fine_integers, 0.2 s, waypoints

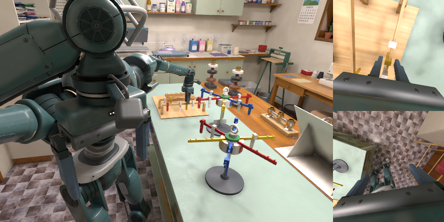R 331 -344 1291, -1 0 -100, -35 -94 0, 110. L 113 767 939, 0 0 -100, 58 -82 0, 32. Base. Camera 503 -538 1511, -35 83 -44, 92 40 3
33098,-34410,129050,-30905,5601,105,11000,11264,76669,93934,29924,9549,-44,3228,0,0,0

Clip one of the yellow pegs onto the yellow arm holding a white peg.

33080,-34431,129047,-30903,5602,104,11000,11262,76668,93334,29924,9566,-17,3228,-6,10,1
